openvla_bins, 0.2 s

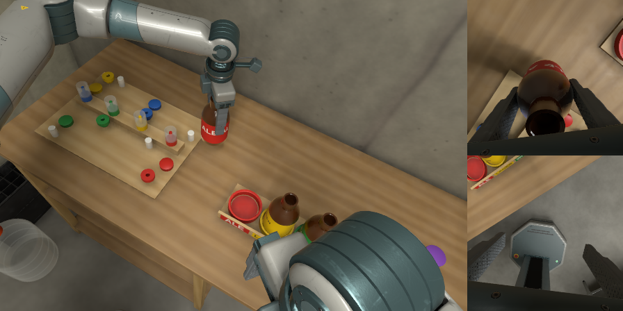R 53 221 414, -10 55 83, 37 80 -48, 128. L -51 -105 897, -11 54 83, 27 82 -50, 79. Base. Camera 848, 10 -54 -83

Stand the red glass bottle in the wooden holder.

128 128 128 128 128 128 255 150 154 114 128 128 128 138 128 128 128
